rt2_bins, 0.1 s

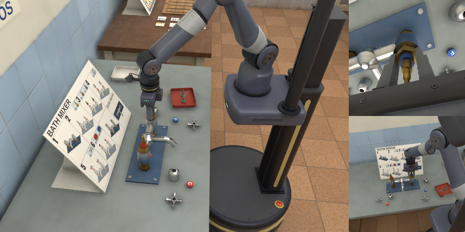R 495 209 947, 0 0 -100, -16 -99 0, 29. Base. Camera 429 1111 1732, -2 -75 -66, -100 1 2

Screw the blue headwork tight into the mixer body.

0 128 128 128 128 128 86 255 128 128 128
